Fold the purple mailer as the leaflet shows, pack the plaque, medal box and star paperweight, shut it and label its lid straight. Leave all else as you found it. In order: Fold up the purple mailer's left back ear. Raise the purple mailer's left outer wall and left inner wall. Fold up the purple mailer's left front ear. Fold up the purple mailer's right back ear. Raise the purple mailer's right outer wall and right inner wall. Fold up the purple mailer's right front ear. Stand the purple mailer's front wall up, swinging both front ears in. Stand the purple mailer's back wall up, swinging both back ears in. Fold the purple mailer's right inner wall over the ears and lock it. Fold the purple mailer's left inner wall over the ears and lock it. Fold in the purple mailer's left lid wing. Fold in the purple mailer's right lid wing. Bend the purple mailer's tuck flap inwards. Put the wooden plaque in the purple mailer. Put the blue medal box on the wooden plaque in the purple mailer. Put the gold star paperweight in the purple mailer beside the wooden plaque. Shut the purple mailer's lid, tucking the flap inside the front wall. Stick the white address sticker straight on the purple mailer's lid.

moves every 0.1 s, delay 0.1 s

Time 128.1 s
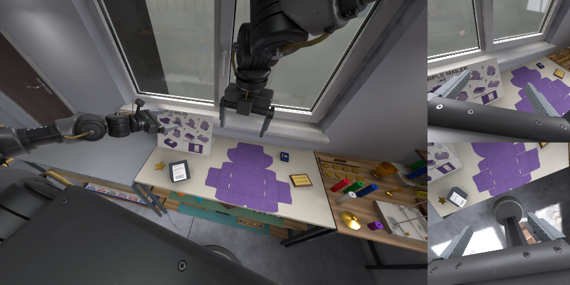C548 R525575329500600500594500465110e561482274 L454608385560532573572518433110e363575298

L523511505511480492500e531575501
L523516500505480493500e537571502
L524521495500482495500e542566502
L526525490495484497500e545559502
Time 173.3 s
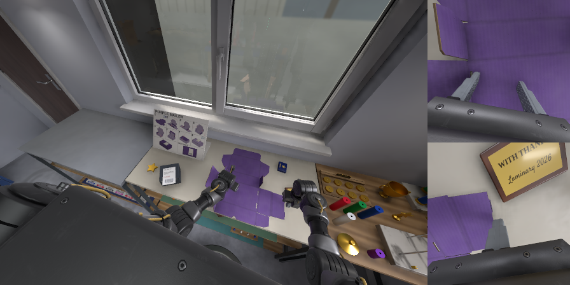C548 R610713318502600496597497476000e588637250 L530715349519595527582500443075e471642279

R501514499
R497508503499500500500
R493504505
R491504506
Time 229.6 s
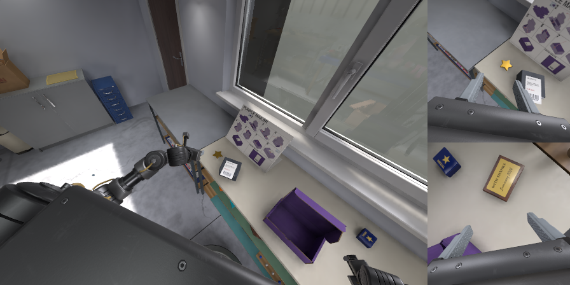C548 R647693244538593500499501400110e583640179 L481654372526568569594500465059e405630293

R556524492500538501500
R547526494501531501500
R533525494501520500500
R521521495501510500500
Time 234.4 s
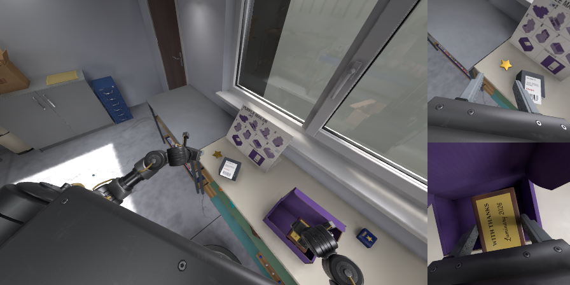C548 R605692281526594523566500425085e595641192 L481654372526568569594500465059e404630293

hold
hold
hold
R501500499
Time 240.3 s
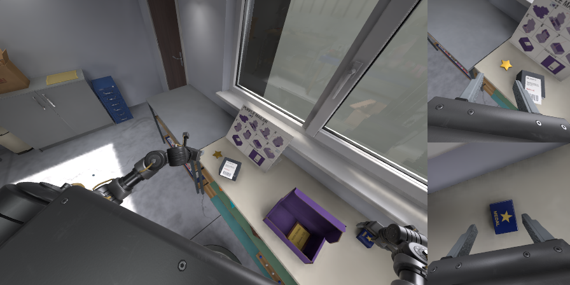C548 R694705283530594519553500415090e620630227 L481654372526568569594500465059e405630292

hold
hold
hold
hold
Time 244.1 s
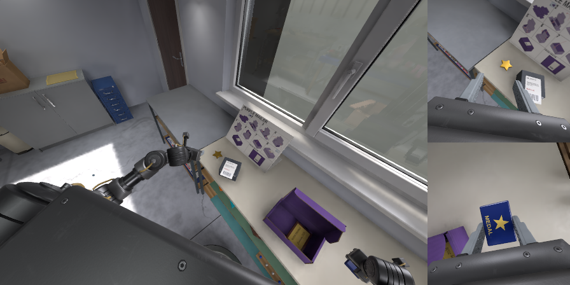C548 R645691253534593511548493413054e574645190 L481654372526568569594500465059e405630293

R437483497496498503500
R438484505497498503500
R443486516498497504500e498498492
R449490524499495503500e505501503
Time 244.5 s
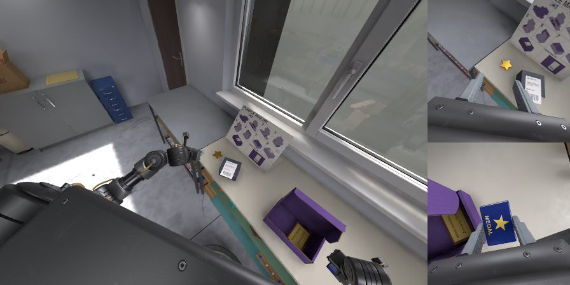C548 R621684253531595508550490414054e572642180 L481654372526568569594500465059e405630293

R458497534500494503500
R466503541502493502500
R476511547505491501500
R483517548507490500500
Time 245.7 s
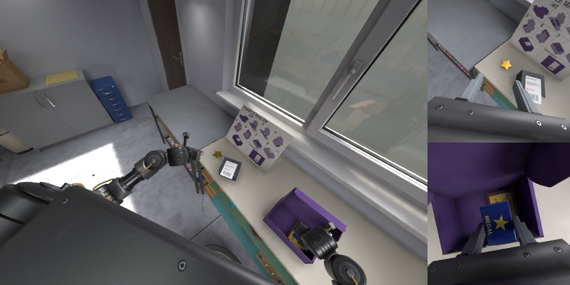C548 R605692280527593524566500425054e598640192 L481653372526568569594500465059e405630293

hold
R511505502
R519512503
R517525503
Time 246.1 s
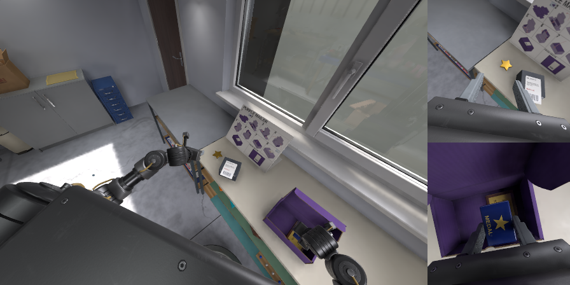C548 R609694281527593524566500425054e599640192 L481654372526568569594500465059e405630293

R508535502
R503536499500500500500
R501529499
R499519499
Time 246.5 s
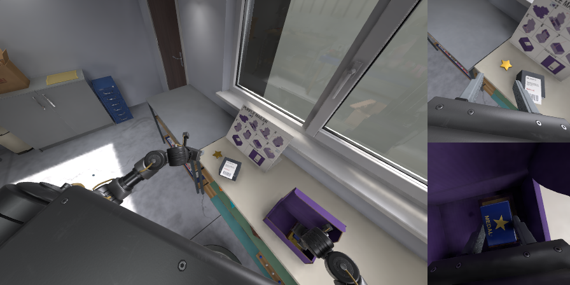C548 R610706282527593524566500425054e608636195 L481654372526568569594500465059e404630293

R499512499
R499506499
R500503500500500500510
hold
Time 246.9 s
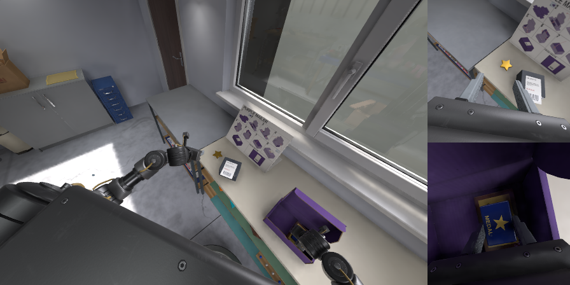C548 R611710281527593524566500425056e611636196 L481654372526568569594500465059e405630293

hold
hold
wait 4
R501500499
hold
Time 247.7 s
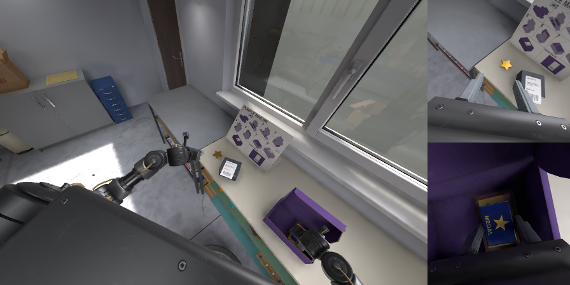C548 R610711282527593524566500425064e610636196 L481654372526568569594500465059e405630293

hold
hold
R500490500e501499498
R500479500
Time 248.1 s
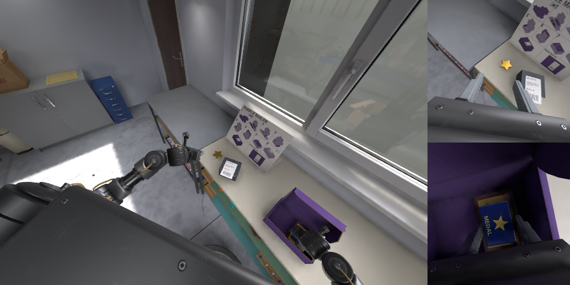C548 R611710281527593524566500425064e611636196 L481654372526568569594500465059e405630293

R499469500
R497464499
R492456494
R487451488
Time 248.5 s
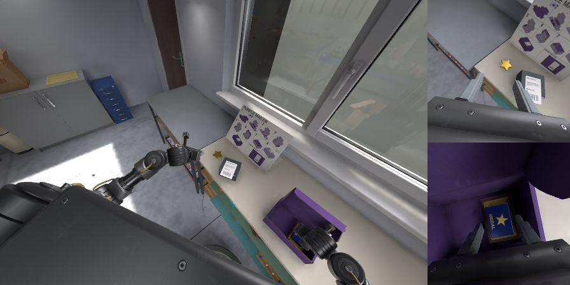C548 R609696281527593524566500425064e601639192 L481654372526568569594500465059e405630293

R481456479
R479465475
R485480481
hold
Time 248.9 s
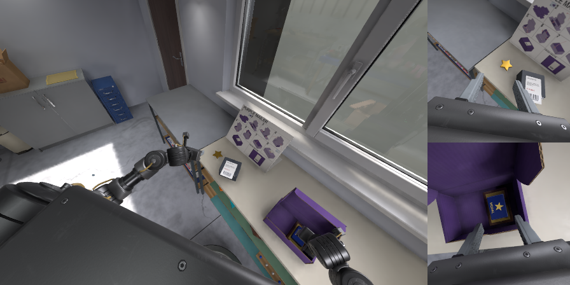C548 R604683273527593524566500425064e580644188 L481654372526568569594500465059e405630293

hold
hold
hold
hold
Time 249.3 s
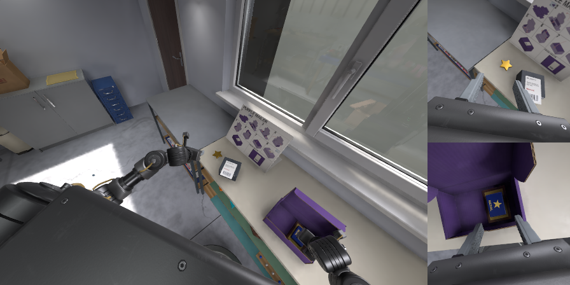C548 R603682272527593524566500425064e577643186 L481654372526568569594500465059e404630293

hold
R498499501
hold
R499500501
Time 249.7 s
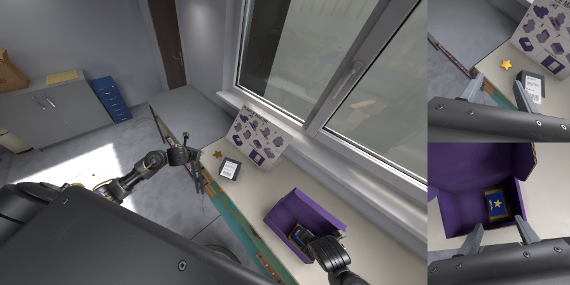C548 R602682273527593524566500425064e577644186 L481654372526568569594500465059e405630293

hold
hold
hold
B500500497
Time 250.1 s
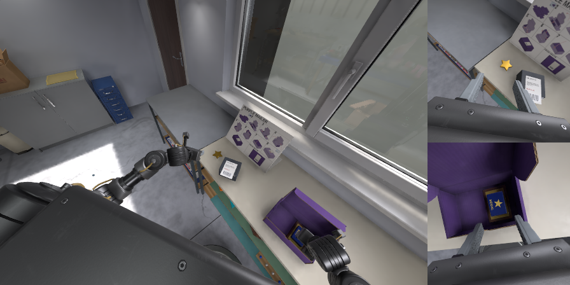C548 R602682273527593524566500425064e578643186 L481654372526568569594500465059e405630293

B500500488
B500500475
R500500499 L501500500 B500500460
B500500448
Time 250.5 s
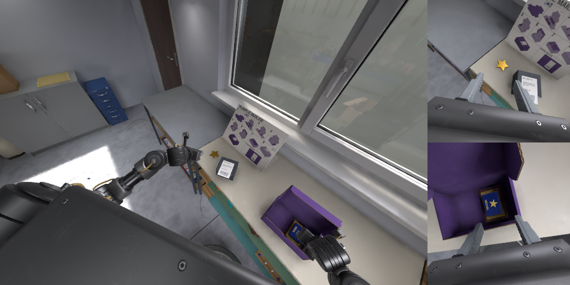C548 R602682272527593524566500425064e578643186 L481654372526568569594500465059e405630293

R501500498 L502500500 B500500438
L502499500 B500500431
B500500425
R500500500500501500500 B500500421
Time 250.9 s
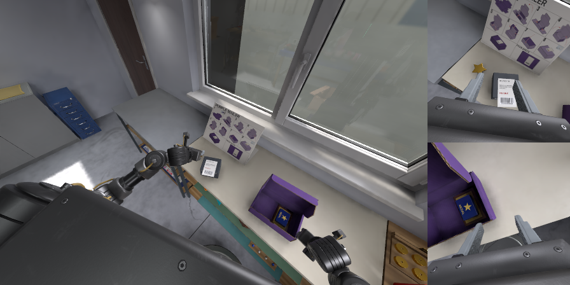C548 R602682272527593524566500425064e577643186 L481654372526568569594500465059e405630293

B500500419
B500500422
B500500426
B500500432
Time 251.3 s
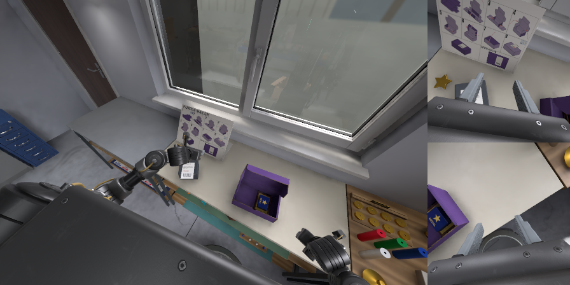C548 R602682272527593523565500424064e578643188 L481653372526568569594500465059e403630290

B500500441
B500500453
L499500500 B500500464
B500500477
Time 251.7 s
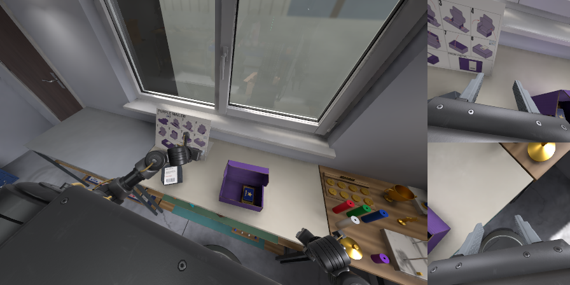C548 R602682272527593523565500424064e578643187 L481653372526568569594500465059e404630292

R499500501 L498500500
R499500501500499500500
L498500500
hold
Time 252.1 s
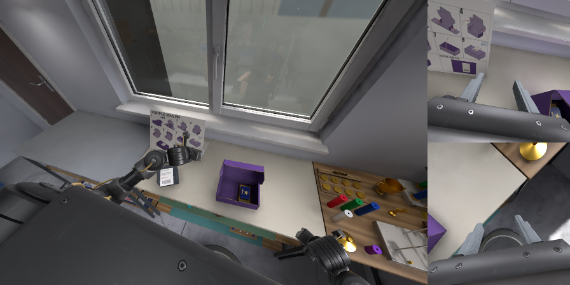C548 R602682272527593524566500425064e578643186 L481654372526568569594500465059e405630293

hold
hold
L486508502498495500540
L470517505496490500500
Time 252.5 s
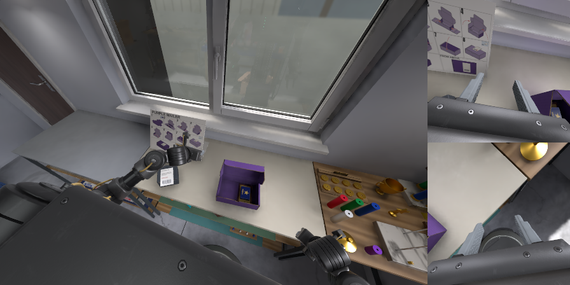C548 R602682272527593524566500425064e577643186 L479654372525569569594500466059e404630292

L454525507494484500500
L445529508493481500500
L440531507492478500500
L438532507492477500500e490499488
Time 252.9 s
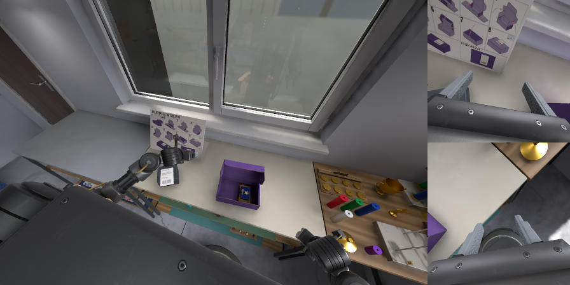C548 R602682272527593524566500425064e578643186 L460665375509575566599498489099e400630287

L439531506492477499500e492499489
L438531506493476499500e495501490
L438530504492476499500e501504490
L437530503492475498500
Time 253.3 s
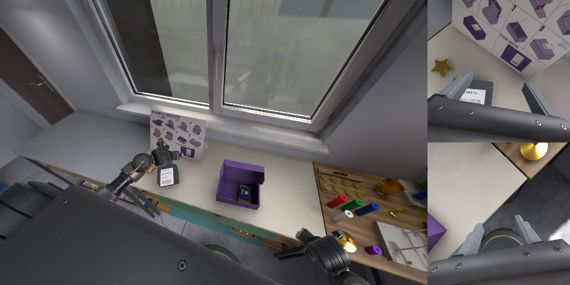C548 R602682272527593524566500425064e578643186 L439676377493580559598496517099e398630283

L438528502492475497500
L440530501491475497500
L442532500490475497500
L444535500490475496500
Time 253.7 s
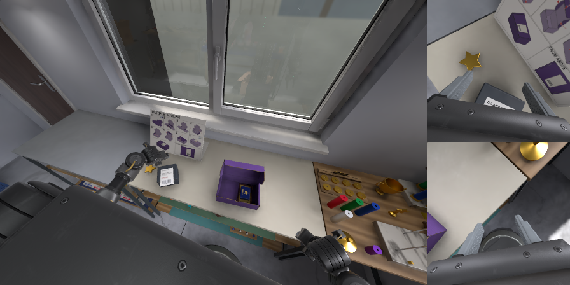C548 R602682272527593524566500425064e578643186 L415687377479587544587496549099e401632281

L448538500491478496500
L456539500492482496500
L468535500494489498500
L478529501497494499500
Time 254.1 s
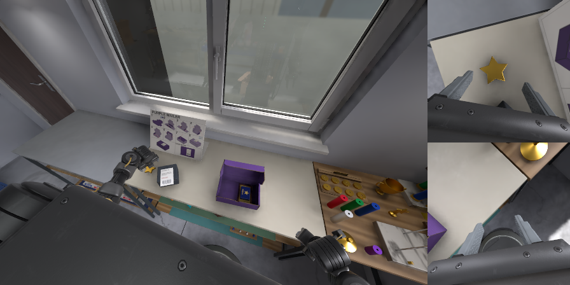C548 R602682272527593524566500425064e578643186 L395704376474593526569499572099e405632289

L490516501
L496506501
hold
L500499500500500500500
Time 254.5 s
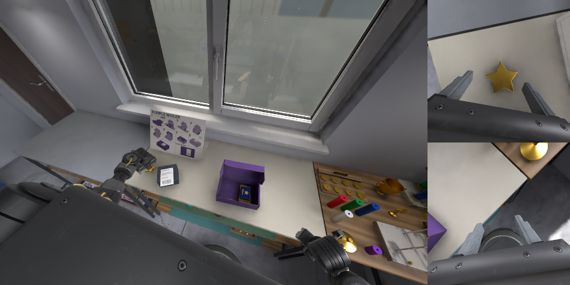C548 R602682272527593524566500425064e578643186 L392708377474593525568500573099e405631292

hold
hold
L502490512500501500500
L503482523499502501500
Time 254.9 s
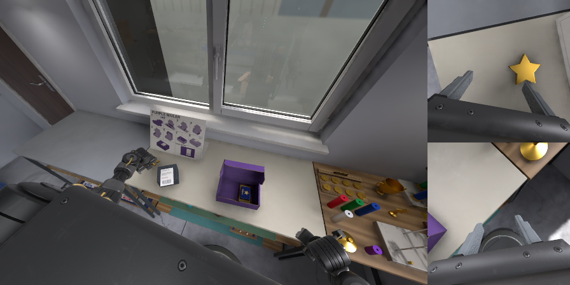C548 R602682272527593524566500425064e578643186 L392707378474593524568500573099e405630292

L504482531500503501500
L505494528500504500500
L505509523
L504518518
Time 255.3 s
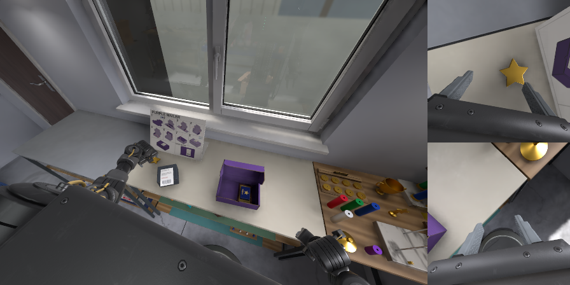C548 R602682272527593524566500425064e578643186 L393704389475593526571500570099e408626303

L502515510
hold
hold
L500500499
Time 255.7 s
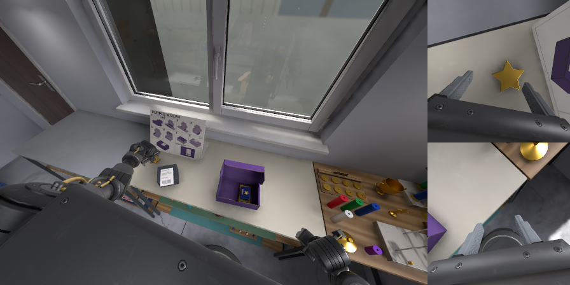C548 R602682272527593524566500425064e578643186 L394708391475593526571500570099e411625307

hold
hold
L502501509
L504503517
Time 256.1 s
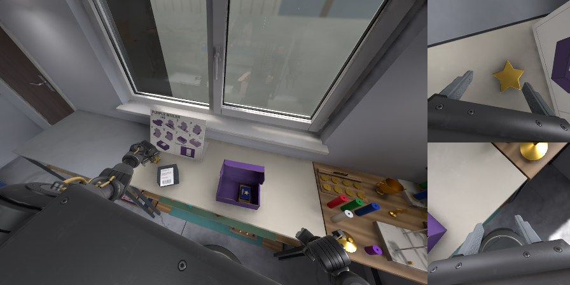C548 R602682272527593524566500425064e578643186 L394708392475593526571500570099e411624309

L504507516
L502511507
L500513500
L500513499500500500460
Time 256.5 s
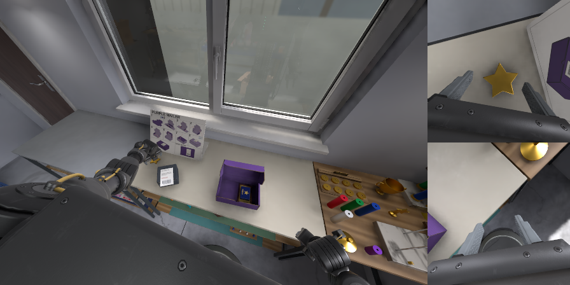C548 R602682272527593524566500425064e577643186 L395712396475593526571500570099e416620316

L500509499
L501505500
hold
hold
